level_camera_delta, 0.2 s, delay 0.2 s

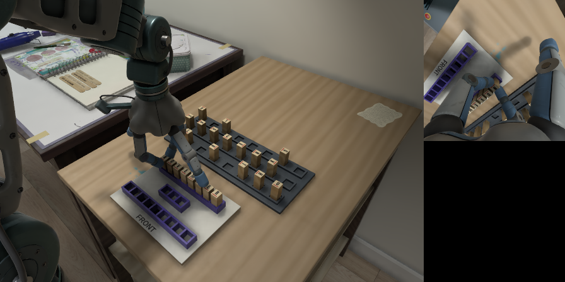R -114 444 472, 0 100 0, 68 0 73, 8, tips 0 -14 157, 115 0 145, 0 13 157, -116 0 144. Base. Camera 499, -2 65 76, 100 3 0

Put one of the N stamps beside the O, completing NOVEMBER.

R500501500500500500506t500496500i500500499m500504500r500500500 B500500500
